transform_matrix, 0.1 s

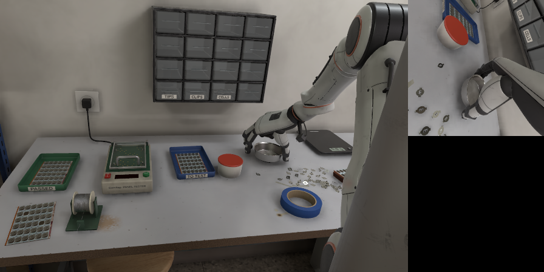R 730 -143 28, 31 -24 -92, 60 80 0, 117, tips 22 0 178, 34 138 179, 9 138 178, -14 57 91, -30 56 83. Camera -172 303 515, 89 -20 -41, -19 -98 7
matrix: -0.738 0.598 0.313 0.730 0.549 0.801 -0.238 -0.143 -0.394 -0.004 -0.919 0.028; gripper: 0.117; thumb: 0.022 0.000 0.178; index: 0.034 0.138 0.179; middle: 0.009 0.138 0.178; ring: -0.014 0.057 0.091; little: -0.030 0.056 0.083

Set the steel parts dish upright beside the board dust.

matrix: -0.738 0.598 0.314 0.730 0.548 0.801 -0.239 -0.143 -0.394 -0.004 -0.919 0.028; gripper: 0.123; thumb: 0.022 -0.004 0.177; index: 0.034 0.136 0.178; middle: 0.009 0.136 0.178; ring: -0.014 0.057 0.094; little: -0.030 0.055 0.085
